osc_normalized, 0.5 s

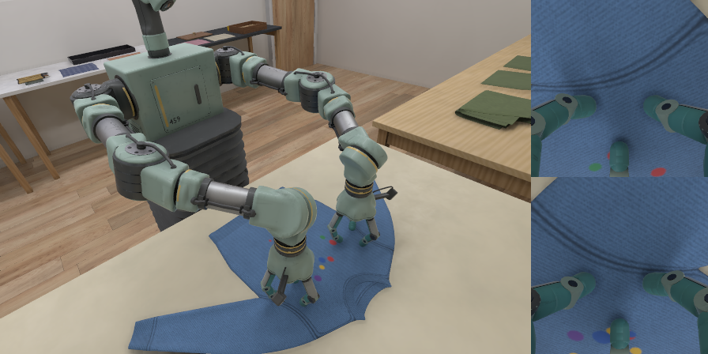R 646 -112 22, 0 0 -100, -100 -1 0, 47, tips 0 -32 147, 27 16 147, -27 16 147. L 646 111 20, -1 0 -100, 100 0 -1, 47, tips 0 32 146, 27 -16 147, -27 -16 147. Base. Camera 906 -367 601, -62 51 -59, 68 73 -8

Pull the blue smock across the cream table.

[0.000, -0.001, -0.015, 0.000, 0.000, 0.000, 0.34, 0.000, 0.000, 0.000, 0.000, 0.000, 0.000, 0.000, 0.000, 0.000, 0.000, 0.000, -0.016, 0.000, 0.000, 0.000, 0.33, 0.000, 0.000, 0.000, 0.000, 0.000, 0.000, 0.000, 0.000, 0.000, 0.000, 0.000, 0.000]
